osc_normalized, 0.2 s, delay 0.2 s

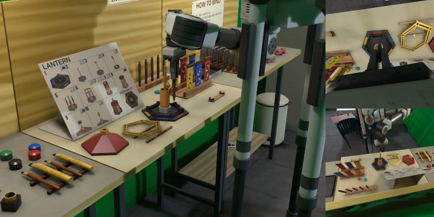R 506 175 177, 0 0 -100, -49 87 0, 11. Base. Camera -784 1062 677, 78 -50 -38, -54 -84 0

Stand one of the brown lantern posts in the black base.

[-0.014, 0.018, -0.069, 0.000, 0.000, 0.000, 1.00, 0.000, 0.000, 0.000]
